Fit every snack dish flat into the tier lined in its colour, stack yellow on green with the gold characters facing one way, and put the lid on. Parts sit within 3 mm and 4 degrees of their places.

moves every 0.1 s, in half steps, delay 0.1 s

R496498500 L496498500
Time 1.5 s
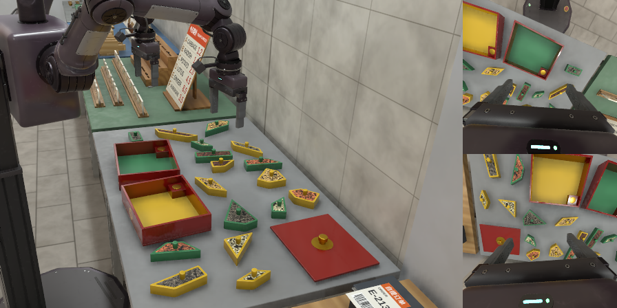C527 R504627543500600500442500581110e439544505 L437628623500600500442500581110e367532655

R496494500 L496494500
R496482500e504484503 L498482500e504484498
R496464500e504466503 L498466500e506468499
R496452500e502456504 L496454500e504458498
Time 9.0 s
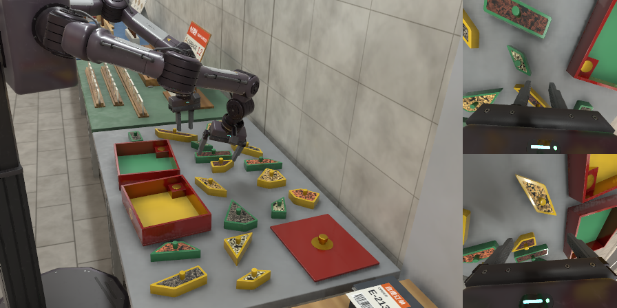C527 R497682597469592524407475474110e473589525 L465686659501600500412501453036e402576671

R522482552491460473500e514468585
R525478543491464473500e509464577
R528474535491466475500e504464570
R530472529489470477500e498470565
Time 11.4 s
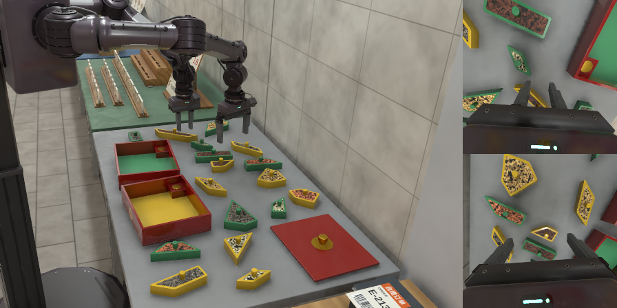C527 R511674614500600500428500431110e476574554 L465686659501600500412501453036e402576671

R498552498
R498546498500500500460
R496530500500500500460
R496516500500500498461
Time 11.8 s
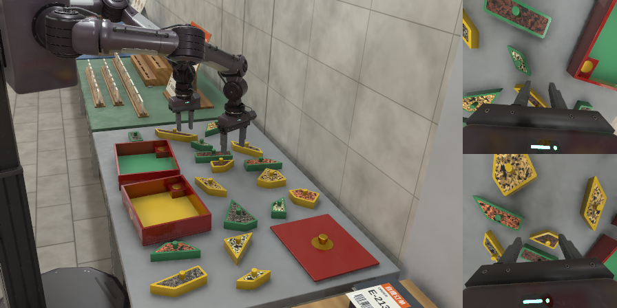C527 R511685614500600500428500431067e475581558 L466686659501600500412501453036e402576671

hold
R496500498
hold
hold
hold
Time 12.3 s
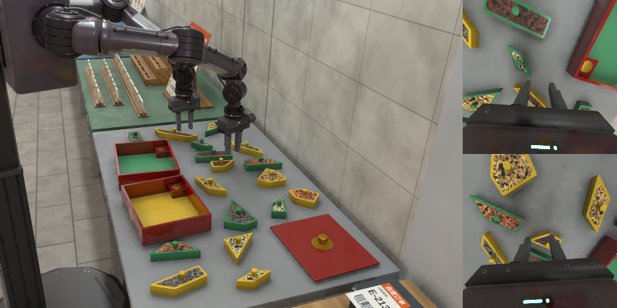C527 R511686614501600500428500431036e475582558 L465686659501600500412501453036e402576671

B504498497
B511493491
B519488485
B525484480
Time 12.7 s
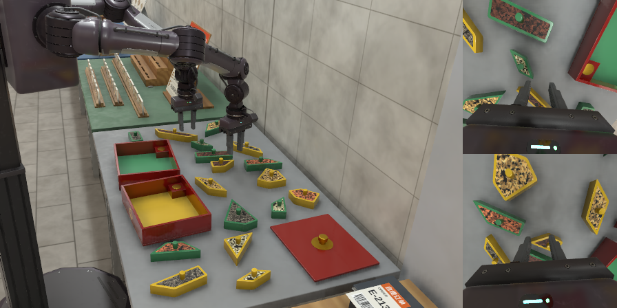C527 R514686612501600500427501432036e477582557 L470685657501600500411501454036e405576671

B531481475
B536478471
B539476469
B540474467
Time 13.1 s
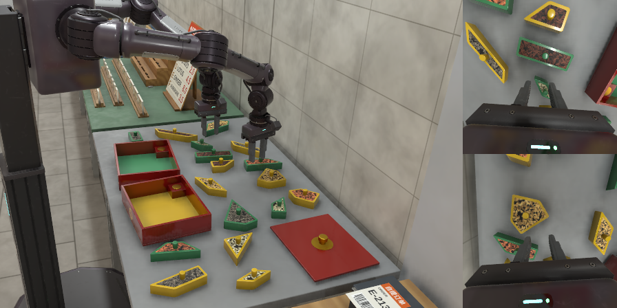C527 R534687600500600500421500438036e490582549 L494686648501600500408501461036e428576667

B540474467
B539475468
B536478471
B531480474
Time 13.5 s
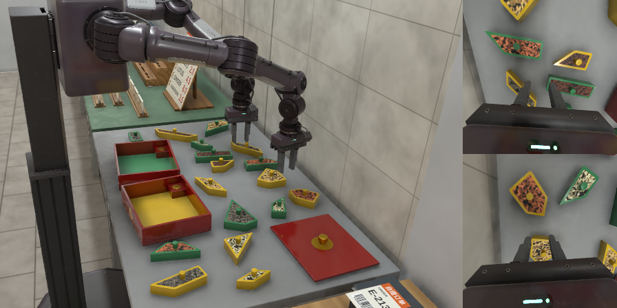C527 R557687582500600500415500447036e508582536 L521686634500600500404500471036e457576660

B526484479
B520488484
B513492489
B506497495
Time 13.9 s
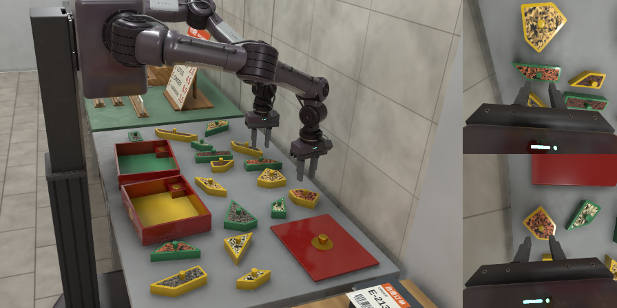C527 R569687570500600500412500452036e519582526 L537686625500600500403500477036e477575654

hold
hold
hold
hold
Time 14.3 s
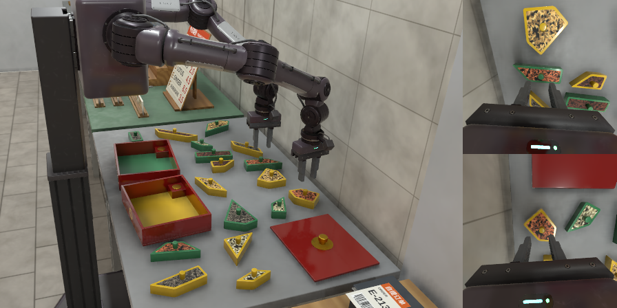C527 R569686570501600500412500452036e520582525 L537685625501600500403501477036e479575654

hold
hold
hold
hold
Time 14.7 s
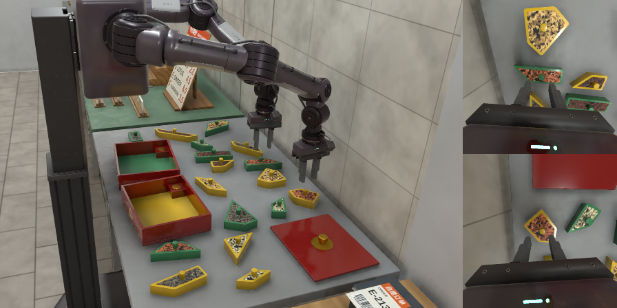C527 R570687570500600500412500452036e520582525 L538686625500600500403500477036e479576653

hold
R494508497 L496508498
R493520493 L494522497e501528490
R493530493 L494532497e503542488
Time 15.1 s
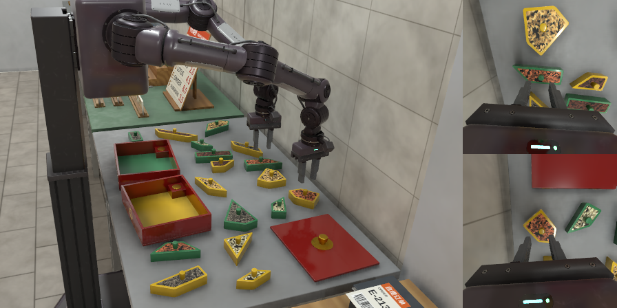C527 R569688569500600500412500452036e520583525 L537687624501600500403501477036e479576653

R494536497 L496538498500500500500
R494536499 L494536499
R496528500500500500500 L496530502500500500500
R496520500 L496522502e498534484
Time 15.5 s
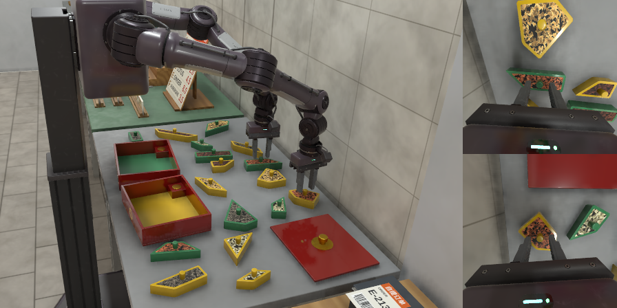C527 R569696568500600500412500452036e519587526 L537695624500600500403500477036e479583651

R496512500500500500464 L496514500500500500464e497530488
R496504500
hold
hold
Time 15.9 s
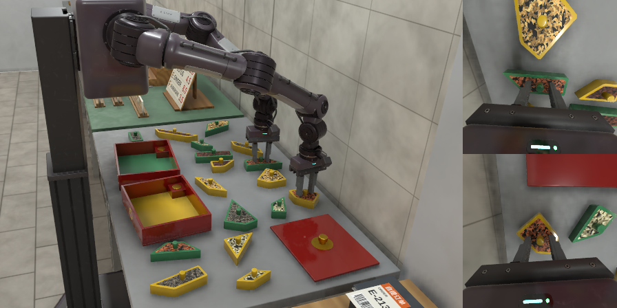C527 R569699569500600500412500452036e519589528 L537698624500600500403500477028e479588650

hold
hold
hold
R496498498
R496496498 L496496502
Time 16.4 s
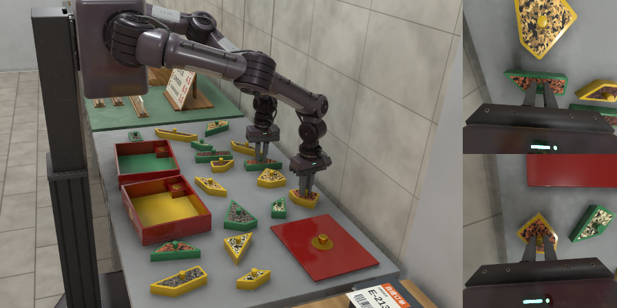C527 R569699569500600500412500452014e519589528 L537698624500600500403500477014e479588650

R496484498 L496484500
R496466500 L496468500
R496444500 L494446501
R492430501500502500500 L492430503
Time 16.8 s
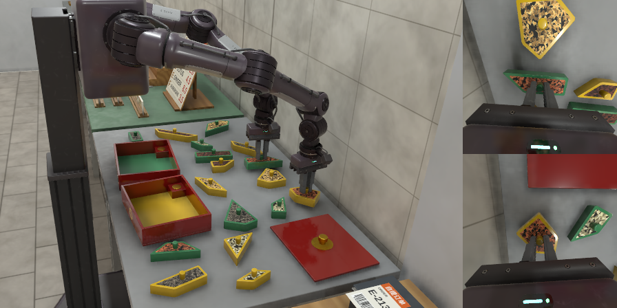C527 R569695568500600500412500452014e519587526 L537695624500600500403500477014e479586651

R484426500500508500500 L480426500500508500500
R471436497500516500500 L464436498500518500500
R447460494500532500500 L433460494500534500500
R425482493500548500500e490496451 L402482492500550502500
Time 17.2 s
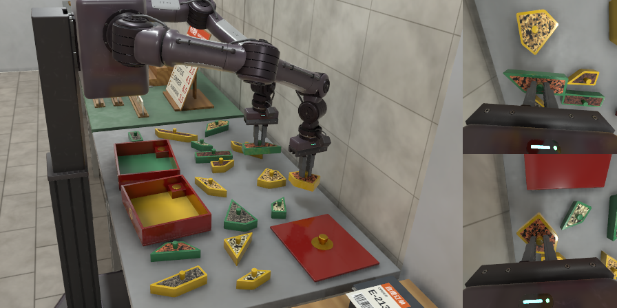C527 R566681568500600500409500458014e520580518 L533681623501600500401501484014e477575659

R410492491500556502500e488502451 L382494490500560502500
R406492491500560502500 L376496491500562500500
R406496489500562500500 L374496489500564500500
R406498489500562500500 L374496487500566502500
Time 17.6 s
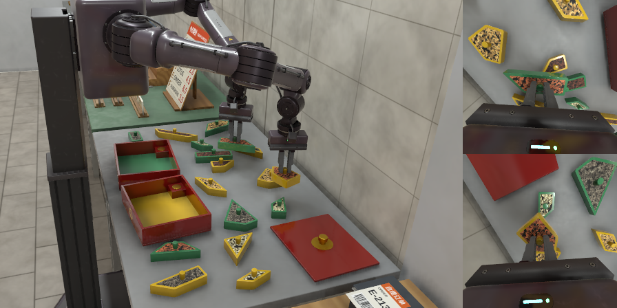C527 R548678566500600500400500498014e517580506 L509678621501600500404501527014e472567671

R404500489500562502500 L374500487500566502500
R404500491500564502500 L376502489500564502500
R406502491500564500500e487512477 L376502489498564502500
R408504491500560500500e490508483 L380502490500562500500
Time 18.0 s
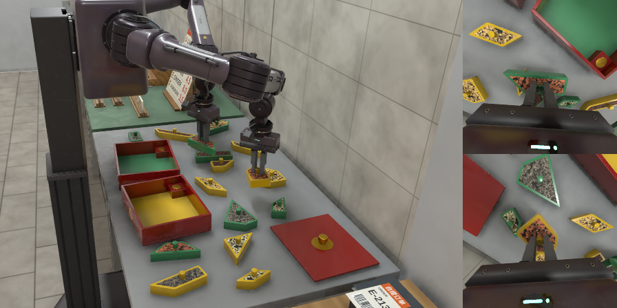C527 R527678564500600500410500544014e513583497 L482678618500600500429500570014e469563675

R416504492500554502500 L390504491500556500500
R433504492500546502500 L408506491500546502500
R455504495500530500500 L441506495500530502500
R476504499500516500500 L468504498500516500500
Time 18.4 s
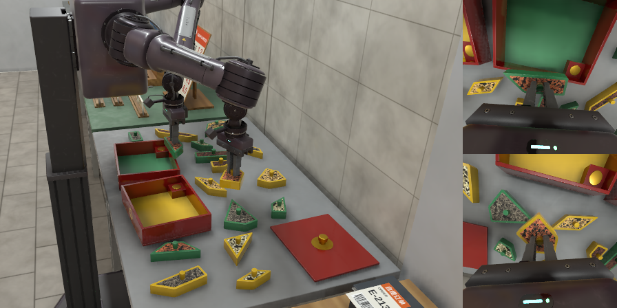C527 R509679562500600500436500577014e510586493 L458679616500600500464500593014e470564673

R488502501 L484502500500508500500
R494500503500502500500
L498498500
hold
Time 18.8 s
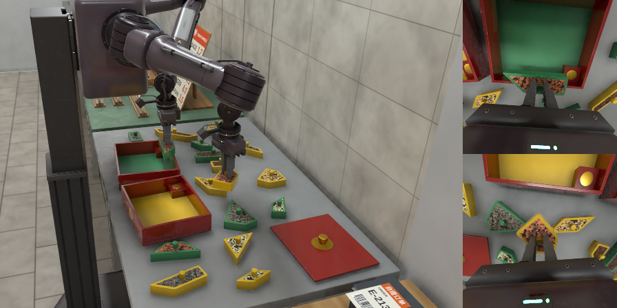C527 R506680562500600500442500581014e510587493 L454680616500600500472500596014e471565671

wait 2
R500498500 L498500500
hold
L498500500
hold
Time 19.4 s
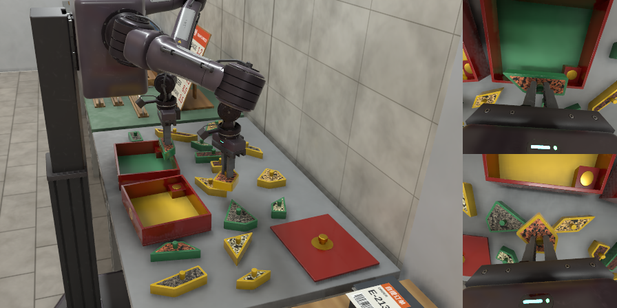C527 R507680562500600500442500581014e510587493 L454680616500600500472500596014e471565671

hold
B499500500
B491501499
B478503498
B463506498
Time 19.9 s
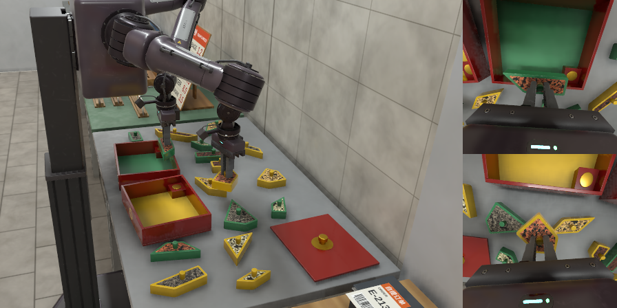C527 R505681561499600500442500581014e508587492 L453681615499600500472500596014e470565671

B452508497
B447508497
B448508497
B454507497
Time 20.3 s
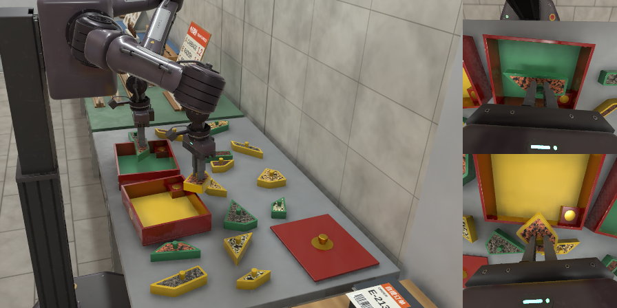C527 R482680555501600500442500582014e488587487 L430680610500600500473500596014e452565666

B466505497
B482503499
hold
hold
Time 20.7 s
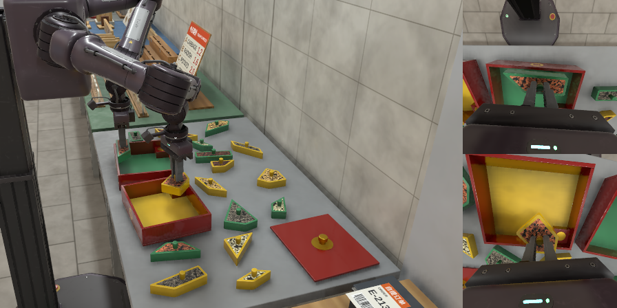C527 R469680553501600500443500582014e472587484 L418680607501600500474500596014e437565663

hold
hold
hold
hold
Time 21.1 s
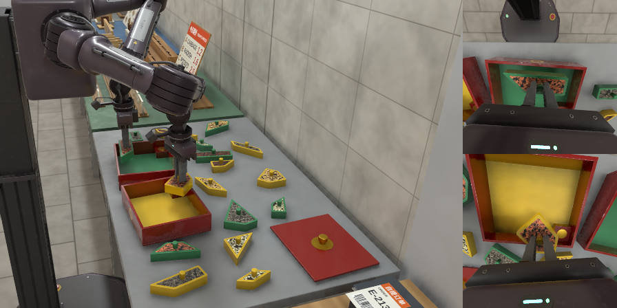C527 R471681553500600500443500582014e473587484 L420680608500600500473500596014e437565663

hold
hold
hold
hold
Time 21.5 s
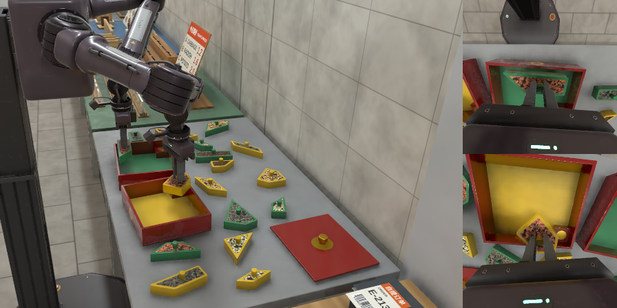C527 R471680553500600500443500582014e473587484 L419680608500600500474500596014e437565663

R494500501 L496502500
R492504499 L496504502500498500500
R494508499 L496508502
R498512500 L498512502
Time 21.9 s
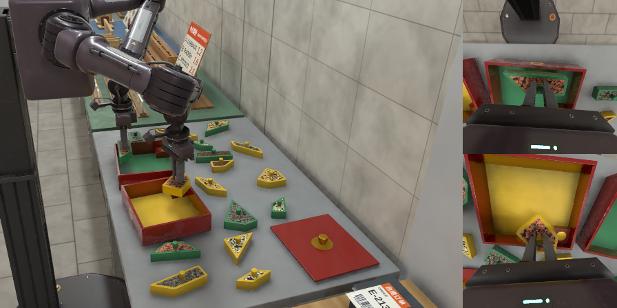C527 R470681553500600500443500582014e473587484 L419681608500600500473500596014e437565663

R498516500 L498516502
R498518500 L498518500
R498518500 L496520500
R496518500 L496520500
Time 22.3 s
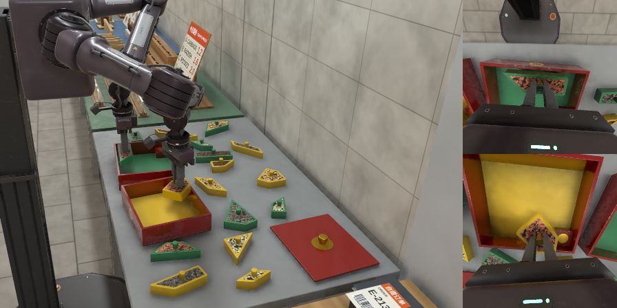C527 R470685553500600500443500582014e472589484 L419685608500600500473500596014e438568663

R496520500 L498520500
R498520502 L498520500
R500518502 L496520500
R498518502 L496520500
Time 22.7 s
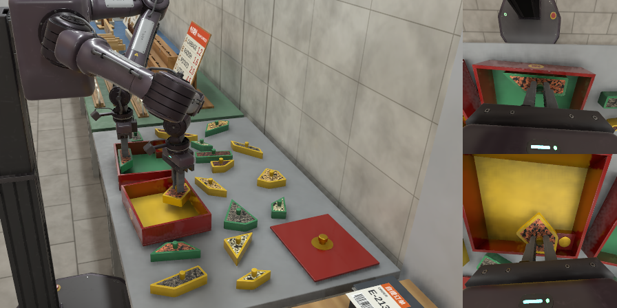C527 R470690553500600500443500582014e472591485 L419690608500600500473500596014e438572662

R498520504 L496520500
R498520504 L496520498
R498516502 L496516500
R498512500500500500510 L498512500498500500510
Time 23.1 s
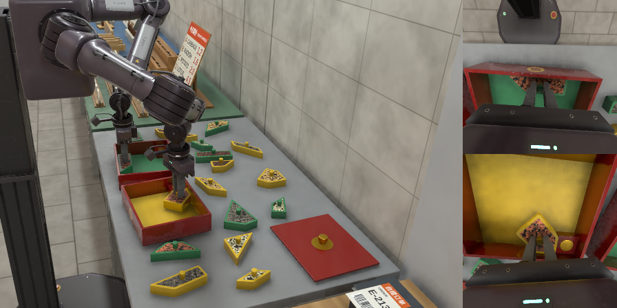C527 R470695553500600500443500582014e472593487 L419695608500600500473500596014e439576661

R498504500500500500508 L498506500498500500508
hold
R498500500
hold
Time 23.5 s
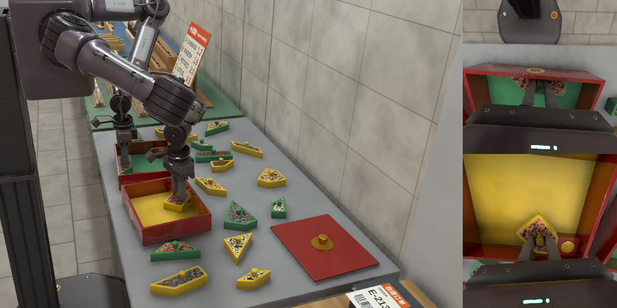C527 R470696553500600500443500582024e472594487 L419696608499600500473500596024e438577662

hold
R498496500 L498496500
R496480500 L498482500
R498464500 L498464502
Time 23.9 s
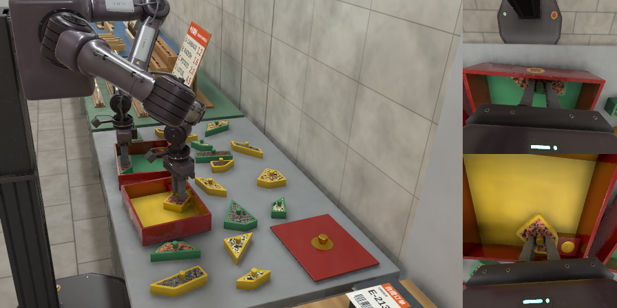C527 R470696553500600500443500582022e472594487 L419695608499600500473500596022e438577662

R502454496 L502454504500496500500
R507452489500504500514e501470488 L513452507500488500514
R525464471500510500500e491472475 L542466517500468500500
R542482451498514500500e479482458 L574484529500448498500
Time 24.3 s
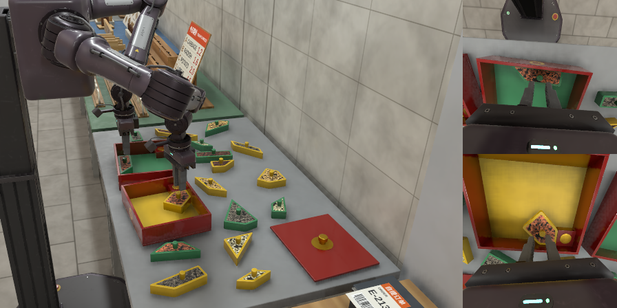C527 R472686551500600500445500583022e472589484 L421686609500600499466500594022e437570664

R557494435500520500500e470482451 L599492536500432500500
R566496426500524500500e468480451 L614494543500422500500
R569496421500524500500e471480461 L616496547500418500500
R569496421500524500500 L616496547500418500500
